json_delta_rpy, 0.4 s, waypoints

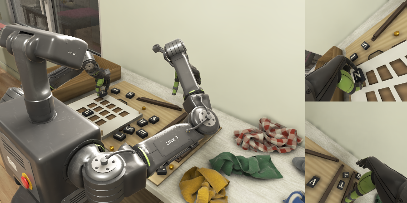R 602 -41 217, 0 0 -100, 100 0 0, 96, tips 15 -12 123, 21 106 124, 4 106 125, -13 107 122, -28 104 102. L 496 364 73, -8 8 -99, -98 -19 6, 23, tips 15 -20 124, 16 -73 125, 7 -44 63, -10 -42 56, -22 -42 51. Base. Camera -211 -552 724, 66 54 -52, 66 -75 5

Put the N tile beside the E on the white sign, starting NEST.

{"right": {"position": {"x": 0.0, "y": 0.2, "z": 0.0}, "rotation": {"roll": -0.1, "pitch": 0.0, "yaw": 0.0}}, "left": {"position": {"x": -101.2, "y": -3.2, "z": -0.8}, "rotation": {"roll": 1.5, "pitch": 2.8, "yaw": -8.3}, "grip": 0.09, "thumb": {"thumb_x": 1.0, "thumb_y": -14.5, "thumb_z": -2.9}, "index": {"index_x": 1.4, "index_y": 13.9, "index_z": -3.0}, "middle": {"middle_x": 0.0, "middle_y": -0.8, "middle_z": -0.9}, "ring": {"ring_x": -1.0, "ring_y": -1.8, "ring_z": -0.8}, "little": {"little_x": 0.5, "little_y": 0.4, "little_z": 0.2}}, "base": {"forward": -0.1, "left": -0.1, "turn_left": 0.0}}
